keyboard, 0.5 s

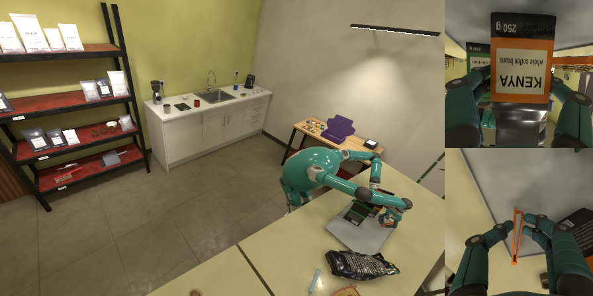R 1282 1159 779, 1 100 -1, -41 1 91, 13, tips 0 -17 145, 12 16 146, -12 11 146. L 1271 1136 922, -45 35 -82, 88 0 -48, 78, tips 0 50 145, 12 -45 147, -12 -45 146. Base. Camera 1227, 5 59 81, 100 -8 0

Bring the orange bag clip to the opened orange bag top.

R> a36 r104 w17 i1 e5 l2 x13 L> x15
